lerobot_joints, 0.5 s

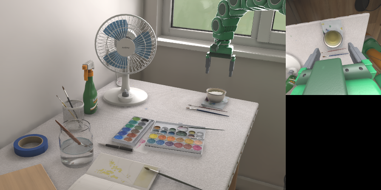R joints -22 20 12 10 -12 27 45, 822 66 896, -1 0 -100, -67 -74 1, 94. Camera -421 888 1381, 87 -32 -39, -33 -94 3
{"j1.pos": -21.9, "j2.pos": 19.9, "j3.pos": 12.1, "j4.pos": 9.5, "j5.pos": -12.3, "j6.pos": 26.8, "j7.pos": 45.2, "grip.pos": 100}

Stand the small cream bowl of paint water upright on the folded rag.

{"done": true}
